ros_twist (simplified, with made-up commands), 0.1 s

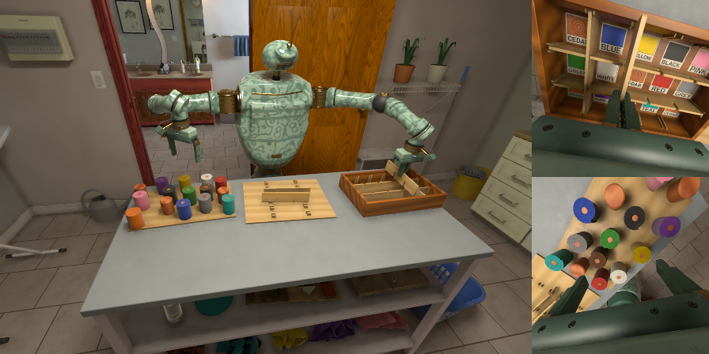R 371 -451 1032, -1 0 -100, -65 -76 1, 110. L 558 448 939, -6 1 -100, -6 -100 -1, 4. Base. Camera 1301 -377 1492, -82 23 -53, 25 97 2

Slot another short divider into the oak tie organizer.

right_twist: {linear: {x: 0.000, y: 0.000, z: 0.000}, angular: {x: 0.00, y: 0.00, z: 0.00}}
right_gripper: {position: 0.110}
left_twist: {linear: {x: 0.012, y: -0.002, z: -0.017}, angular: {x: 0.00, y: 0.00, z: 0.00}}
left_gripper: {position: 0.000}
cmd_vel: {linear: {x: 0.000, y: 0.000}, angular: {z: 0.00}}
